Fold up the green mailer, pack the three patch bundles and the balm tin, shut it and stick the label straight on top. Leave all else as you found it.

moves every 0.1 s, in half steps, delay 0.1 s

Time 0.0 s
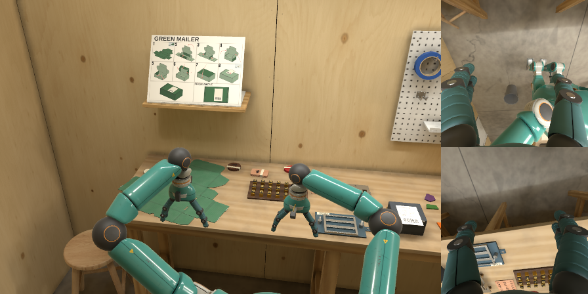C528 R562734530500600500404500530126t500425646i512574647m488574647e620691484 L466710517499600499596500470126t500575645i512426647m488426647e420680466

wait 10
Lt500502499i500498499m500498499
Lt500510494i500490495m500490495
Lt500519488i500480489m500480489
Lt500523483i500476484m500476484
Lt500518485i500481486m500481486
hold
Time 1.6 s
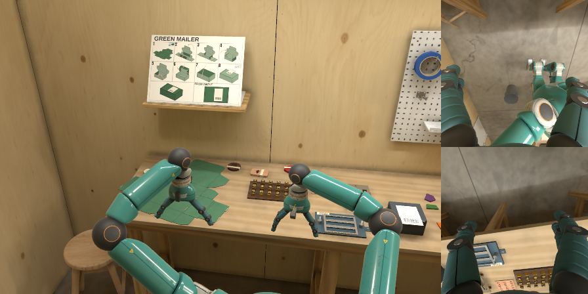C528 R562734530500600500404500530126t500425646i512574647m488574647e620691484 L466710517499600499596500470126t500600628i512401631m488401631e420680466

Lt500504496i500495496m500495496
hold
hold
R500494500e501506504 L500496500e496502507
R501482498e500516513 L499484498e488502517
R499468498e497512516 L499470498e485492523
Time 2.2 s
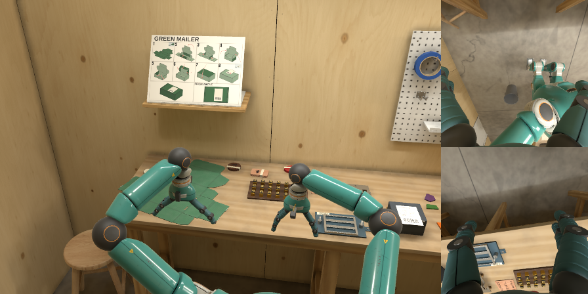C528 R562733530500600500405500530126t500425646i512574647m488574647e620693485 L466709517499600500596500471126t500602626i512398628m488398628e419681467

R498458499e493502515 L499456498e490478520
R498448499502500499500e488492511 L501448498500500500500e498468514
R502454501e489488507 L500454500e500466508
R500458500e490484505 L499458502e501464504
R500464500e491480503 L499464502e499466504
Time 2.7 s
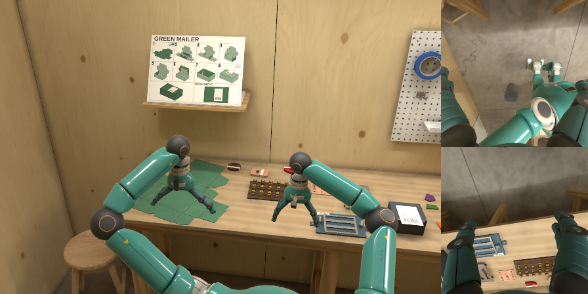C528 R562721530501600501405500530126t500425646i512574647m488574647e617691488 L466697516500600500596500471126t500602626i512398628m488397628e418672471

R500464500e491478501 L500464500e498466501
R500460500e491478501 L502460501e500462500
R500460500e491472501 L502458501e502460499
R500462500e492468498 L500462500e501462498
R499464502e495464496 L500464500e499462498
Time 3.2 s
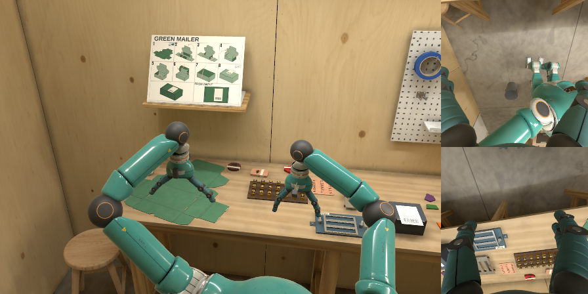C528 R562710529501600501404500530126t500425646i512574647m488574647e615684488 L466686516499600500596500471126t500602626i512398628m488397628e419662471

R499466502e497464495 L501466502e498462499
R502476501498500501500e499468496 L501474502e495466503
L501488502e496484505
R499502502 L499498502
hold
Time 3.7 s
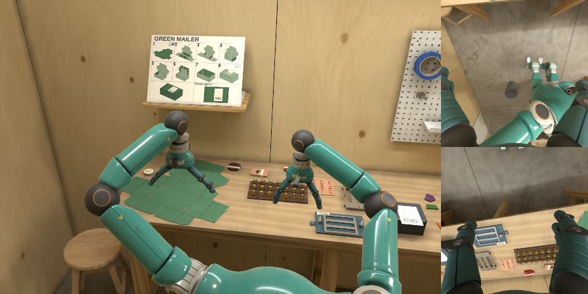C528 R562704530500600499405500530126t500425646i512574647m488574647e615678487 L466680517499600500596500471126t500602626i512398628m488397628e418655472

hold
hold
hold
hold
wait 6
B500502500
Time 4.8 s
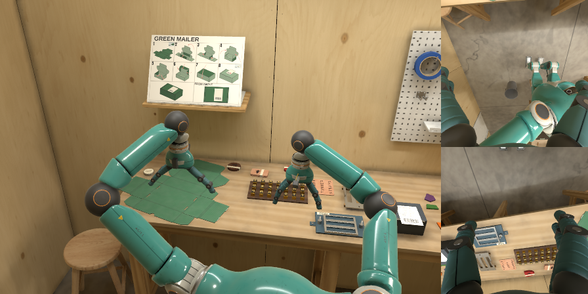C528 R562704530500600500404500530126t500425646i512574647m488574647e615678487 L466680517500600500596500471126t500602626i512398628m488397628e418655471

B501505499
B501507499
B501509498
L500500500 B501511498
B501513498
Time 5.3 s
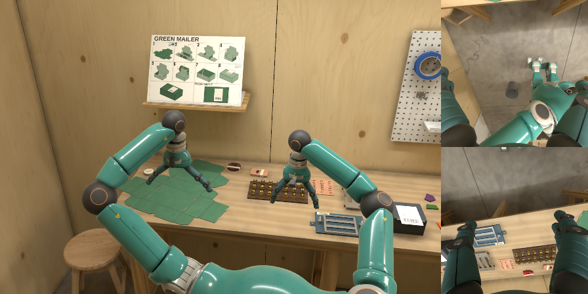C528 R559704531500600500405500530126t500425646i512574647m488574647e611678488 L463680519499600500595500470126t500602626i512398628m488397628e415655474

B502514497
B502516497
B502519497
B502521496
B503522496
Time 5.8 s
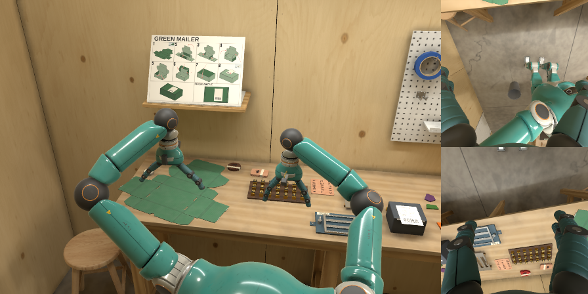C528 R552704535500600500405500531126t500425646i512574647m488574647e603678491 L456680523499600500595500469126t500602626i512398628m488397628e407655479

B503523496
B503525495
B503527495
B503529495
B504530495
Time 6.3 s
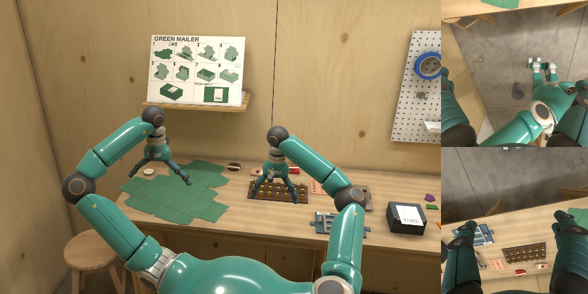C528 R541704540500600500406500533126t500425646i512574647m488574647e592678496 L445680531499600500594500467126t500602626i512398628m488397628e395655487

B504531494
B504533494
L500500500 B504534494
B504535494
B504536493
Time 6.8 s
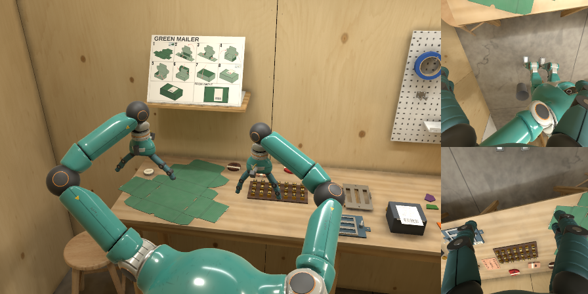C528 R527704547500600500406500535126t500425646i512574647m488574647e577678502 L431680540500600500594500465126t500602626i512398628m488397628e380655498

B505537493
B505538493
B504538493
B504539493
B505539493
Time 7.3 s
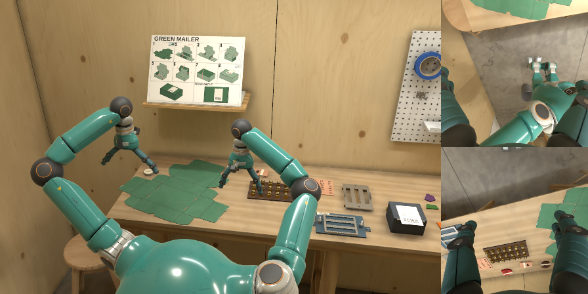C528 R511704557500600500407500538126t500425646i512574647m488574647e561678509 L414680552499600500593500462126t500602626i512398628m488397628e363655510

B505540493
B505540493
B505540493
B505540493
B505540493
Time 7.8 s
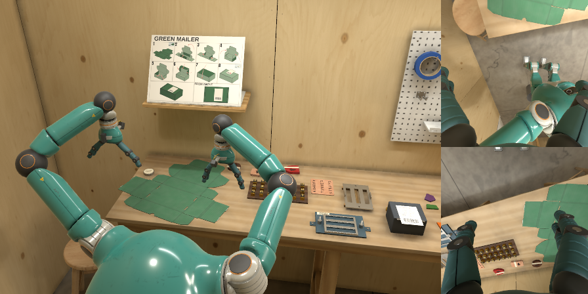C528 R494704567500600500409500540126t500425646i512574647m488574647e543678517 L397680565499600500592500460126t500602626i512398628m488397628e346655524

B505540493
B505540493
B504540492
B504539493
B505538493
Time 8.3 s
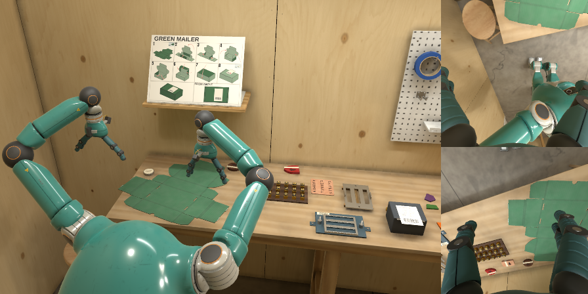C528 R480704576500600500410500543126t500425646i512574647m488574647e526678526 L383680576500600500591500458126t500602626i512398628m488397628e329655538

B505538493
B505537493
B504536494
B504535494
B504533494
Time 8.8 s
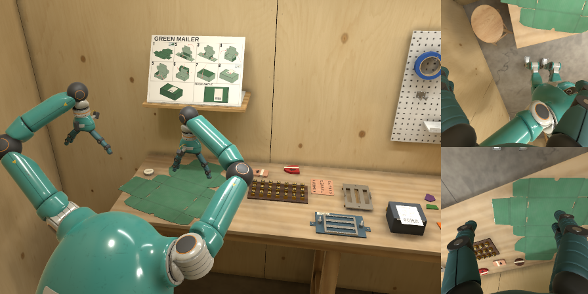C528 R466704585500600500411500545126t500425646i512574647m488574647e511678535 L369680588500600500589500455126t500602626i512398628m488397628e314655551

B504532494
B504531494
B503530494
B503529495
B503527495
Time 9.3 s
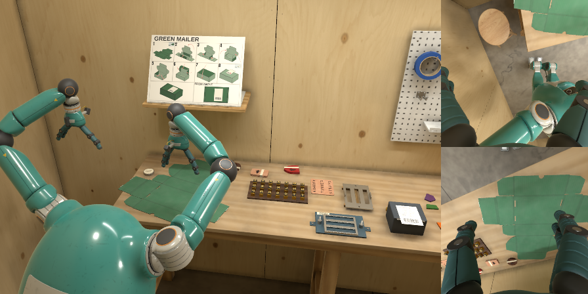C528 R453704594500600500412500547126t500425646i512574647m488574647e498678542 L356680600500600500588500453126t500602626i512398628m488397628e302655563

B503526496
B503524496
B503522496
B503520496
B502518497
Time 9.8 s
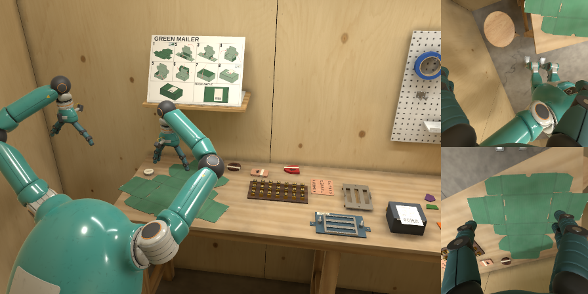C528 R446704600500600500412500548126t500425646i512574647m488574647e488678548 L349680607500600500588500452126t500602626i512398628m488397628e293655572

B502516497
B501515497
B501513498
B501511498
B501508498
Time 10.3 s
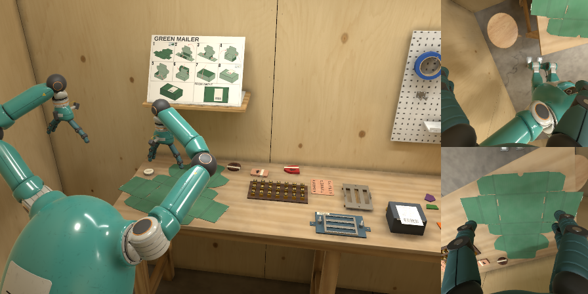C528 R440704604500600500413500549126t500425646i512574647m488574647e482678551 L343680612500600500587500451126t500602626i512398628m488397628e287655577

B501506499
B501504500
hold
hold
hold
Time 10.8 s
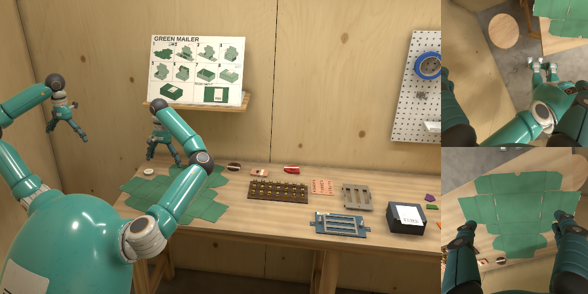C528 R439704605500600499413500549126t500425646i512574647m488574647e481678552 L342680613500600500587500451126t500602626i512398628m488397628e286655579

Rt500504500i500496500m500496500 Lt500496503i500505503m500505503
Rt500512500i500488500m500488500 Lt500488511i500514509m500514509
Re501490496 Lt500488510
Rt500510499i500490499m500490499 Lt500487510i500512508m500512508
Rt500507499i500489499m500489499 Lt500486509i500511507m500511507
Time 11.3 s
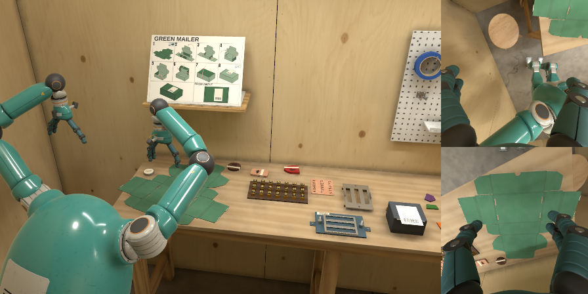C528 R439704605500600500413500549106t500438646i512561647m488561647e481676552 L342680613500600500587500451126t500590636i512411637m488411637e286655579

Rt500506500i500489500m500489500 Lt500488508i500513508m500513508
Rt500506500i500488500m500488500 Lt500489506i500512507m500512507
Rt500506500i500487496m500487496 Lt500490504i500511505m500511505
Rt500508500i500488493m500488493 Lt500492502i500511502m500511502
Rt500508500i500487485m500487485 Lt500495501i500511501m500511501
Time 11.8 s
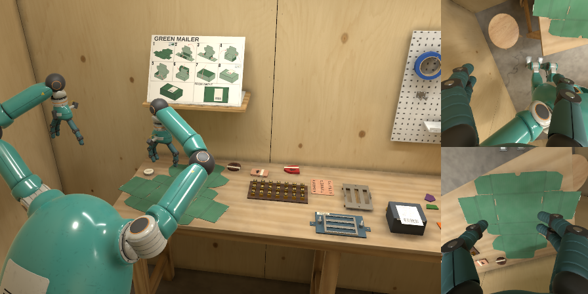C528 R439704605500600500413500549073t500449645i512539641m488539641e481676552 L342680613500600500587500451123t500571646i512431647m488431647e286655579

Rt500509498i500490488m500490488 Lt500497500i500512500m500512500
Rt500509494i500496493m500496493 Lt500495500i500512500m500512500
Rt500509490i500498497m500498497 Lt500490500i500512500m500512500
Rt500511487 Lt500490500i500512500m500512500
Rt500510494 Lt500491500i500512500m500512500
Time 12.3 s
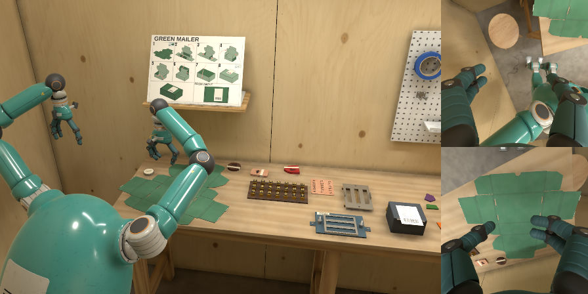C528 R439704605500600499413500549049t500465634i512531631m488531631e481676552 L342680613500600500587500451093t500560646i512450647m488450647e286655579

Rt500507501i500494498m500494498 Lt500492500i500512500m500512500
Rt500498502i500501500m500501500 Lt500492500i500512500m500512500
Rt500500496i500501500m500501500 Lt500491499i500512500m500512500
Rt500503496i500498500m500498500 Lt500490500i500512500m500512500
Rt500499498i500501501m500501501 Lt500490500i500512500m500512500
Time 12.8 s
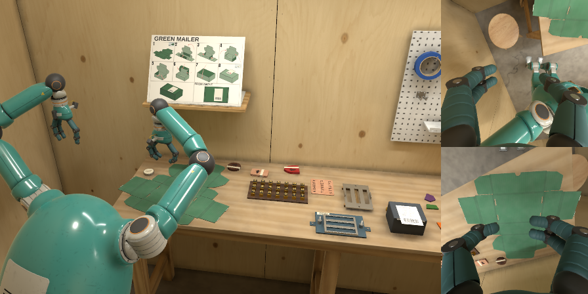C528 R439704605500600500413500549044t500469631i512530630m488530630e481676552 L342680613500600500587500451065t500548646i512466647m488466647e286655579

Rt500499498 Lt500490500i500505500m500505500
Lt500490500i500505500m500505500
Ri500501500m500501500 Lt500488500
Lt500488500
Lt500494499i500506499m500506499
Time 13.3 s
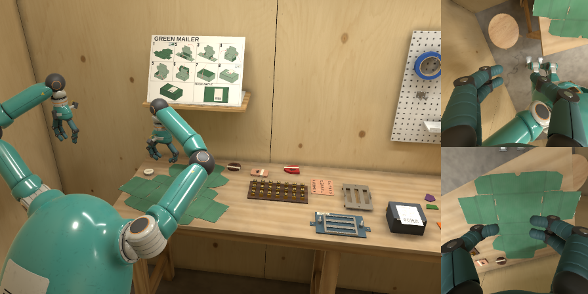C528 R439704605500600500413500549046t500468629i512531631m488531631e481676552 L342680613500600500587500451041t500532646i512474647m488474647e286655579

Lt500497500i500501500m500501500
Lt500498500i500499500m500499500
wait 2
R509504492e514494488
R522512482e531488474
R542520465e551482455
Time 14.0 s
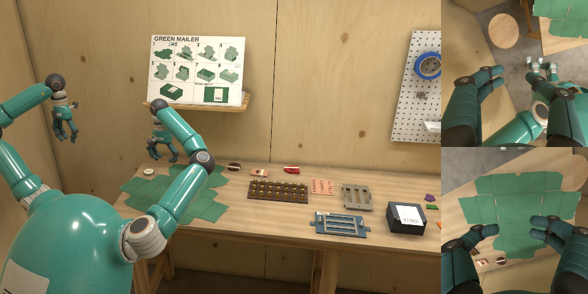C528 R441705603500600500413500549046t500468629i512531631m488531631e484675549 L342680613500600500587500451036t500527646i512474647m488474647e286655579

R558528453e566476434
R572534442e573476420
R576538437e573498420
R576540437e567516424
R577540438e561522424
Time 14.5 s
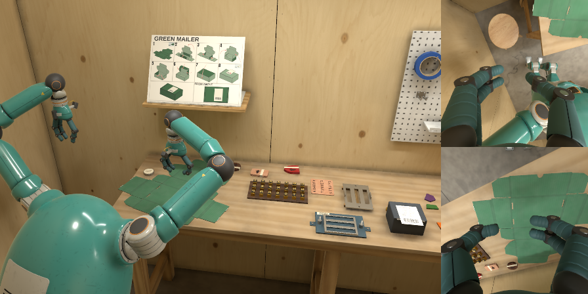C528 R458713590500600500413500549046t500468629i512531631m488531631e503673529 L342680613500600500587500451036t500527646i512474647m488474647e286655579

R577538440e554520420
R575538439
R572538441
R566532447
R547524462
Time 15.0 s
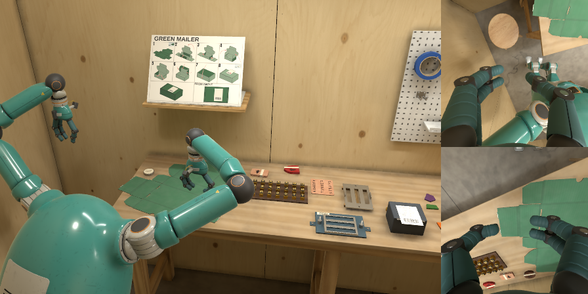C528 R478724573500600500413500549046t500468629i512531631m488531631e515679507 L342680613500600500587500451036t500527646i512474647m488474647e286655579

R528514477
R514506490
hold
hold
hold
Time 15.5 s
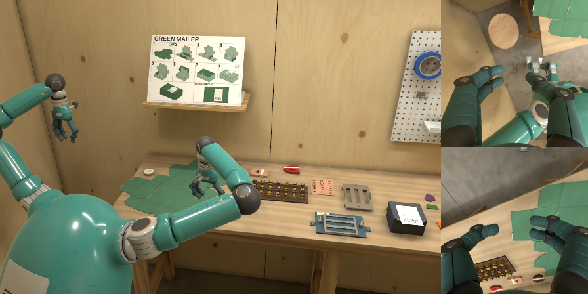C528 R484726569500600500413500549046t500468629i512531631m488531631e517680502 L342680613500600500587500451036t500527646i512474647m488474647e286655579

hold
R501502504502498499500
R503506509505496497500
R509510513506494495500
R511512518509490492500
R515514526514486490500e501500496
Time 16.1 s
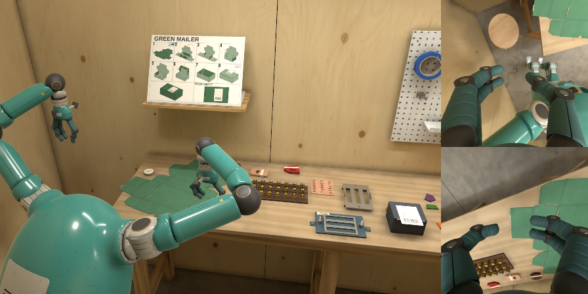C528 R486728572503600504411501545046t500468629i512531631m488531631e517681503 L342680613500600500587500451036t500527646i512474647m488474647e286655579

R517516532516482488500e501500496
R521516536519478485500e501502496
R521518540520474483500e501502496
R522516544521470479500
R523514549524464476500
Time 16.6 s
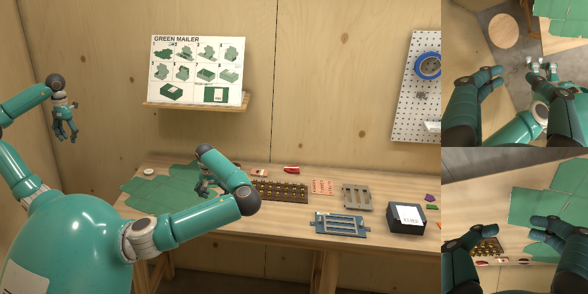C528 R491733582515596524403509524046t500468629i512531631m488531631e517681502 L342680613500600500587500451036t500527646i512474647m488474647e286655579

R522512553525460472500
R519508554524456468500e504508495
R512504556526450464500e501504498
R506500556525446459500e504508495
R498498554526442456500e504512495
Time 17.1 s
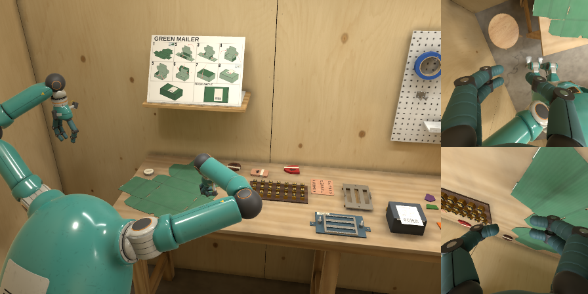C528 R496734598525580554408538486046t500468629i512531631m488531631e518684501 L342680613500600500587500451036t500527646i512474647m488474647e286655579

R487494550527438454500e502508492
R476484551527438452500
R465472554531440453500
R455460557538444459500
R447442557544448472500
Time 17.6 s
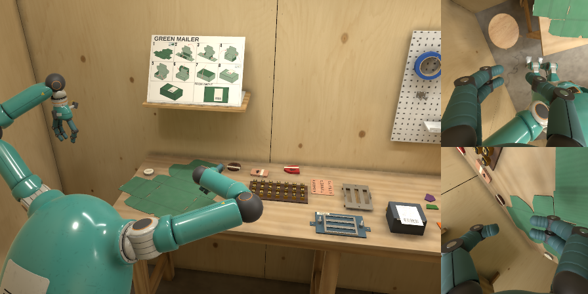C528 R488728614514551585450578462046t500468629i512531631m488531631e519687501 L342680613500600500587500451036t500527646i512474647m488474647e286655579

R443426556547450483500e501512504
R439418548548452492500e500510508
R436420537545450495500e501518509
R435434522535450494500e501520511
R439454507528450492500e501522511
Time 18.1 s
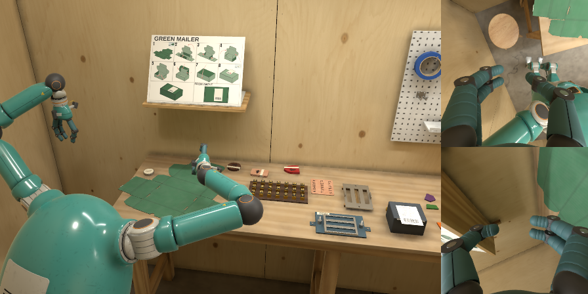C528 R468706626470511595474595481046t500468629i512531631m488531631e519691503 L342680613499600500587500451036t500527646i512474647m488474647e286655579

R443474495519450487500
R450496485510452480500
R460518480503454476500e501524509 Le500498500
R472538475496458472500e500524508
R483552472490464465500e499520510 Le500498500
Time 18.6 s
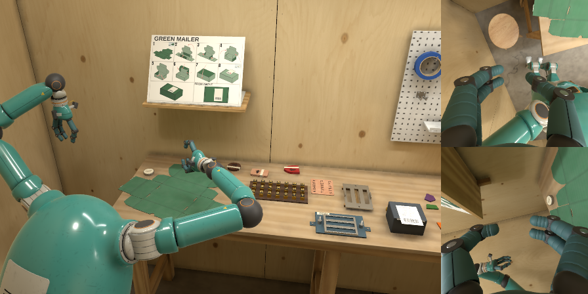C528 R457708621438515577500598480046t500468629i512531631m488531631e519697506 L342680613500600500587500451036t500527646i512474647m488474647e286655578

R490556470487466460500e498516512
R499560470486470458500e496506513
R507558469484474457500e496502513
R518554470484478457500e497500511
R528560471482482457500e497504511
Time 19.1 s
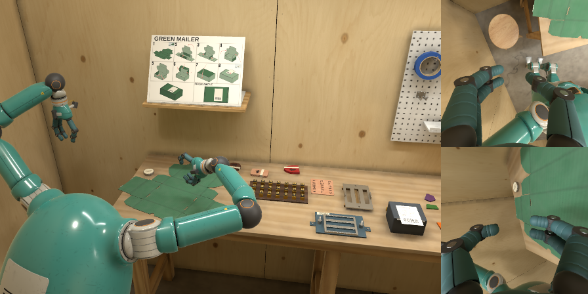C528 R458725612433550554542586472046t500468629i512531631m488531631e519699509 L342680613499600500587500451036t500527646i512474647m488474647e286655579

R537542476484486457500e496498513
R544542478481490459500e497498511
R548536479483494461500e497498511
R549526482484496464500e496500513
R547526483485498468500e497502511
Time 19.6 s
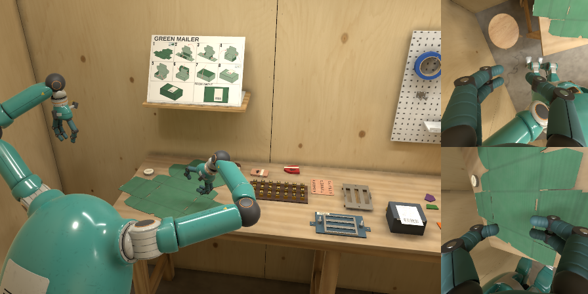C528 R472737605455581537574557465046t500468629i512531631m488531631e518699511 L342680613499600500587500451036t500527646i512474647m488474647e286655578

R546520487485500473500e497500511
R543512488489502476500e497498510
R537510488490504478500e498500508
R530504490493504483500e498498508
R525504493493502488500
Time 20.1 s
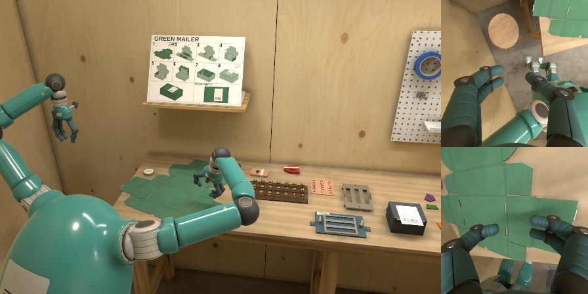C528 R482740602472591530583539459046t500468629i512531631m488531631e517699513 L342680613500600500587500451036t500527646i512474647m488474647e286656578

R518504495495502490500
R509502499
hold
R500500500
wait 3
L501504504501496498500
L500510508500492494500
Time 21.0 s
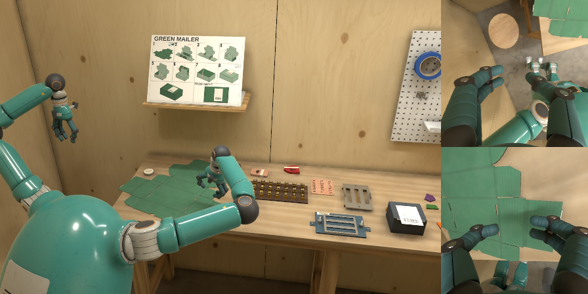C528 R484740602476593528584534458046t500468629i512531631m488531631e517698514 L343680613500600500588500452036t500527646i512474647m488474647e286656579

L500516515499486489500
R500500500 L502522521498480487500
L507528525496474484500e483528514
L512534529496470480500e482536518
L521540534492466477500e482548526
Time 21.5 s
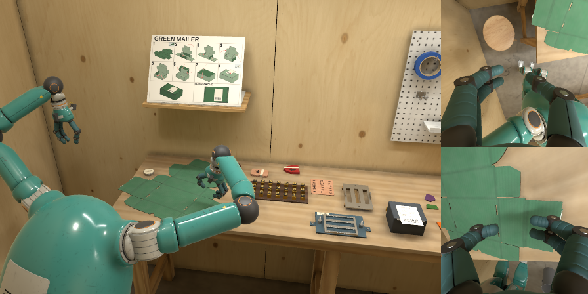C528 R484740602476593528584534458046t500468629i512531631m488531631e517698513 L344687619514599499595486471036t500527646i512474647m488474647e282664583

L531548537489462474500e485558535
L543552536485462473500
L557554534481462473500e498566548
L572554530478460475500e509566553
L587554524474462475500e519566556
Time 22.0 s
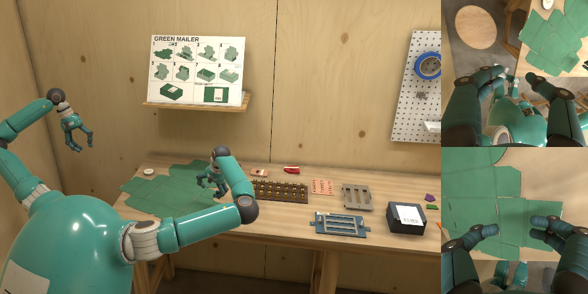C528 R484740602477593528584534458046t500468629i512531631m488531631e517698513 L356699627536593494593464506036t500527646i512474647m488474647e280681595

L598548515470468476500e533560558
L603546506466470481500e543552557
L607540499464474487500e552542556
L605538490464478493500e560528552
L603538485466480500500e565520547
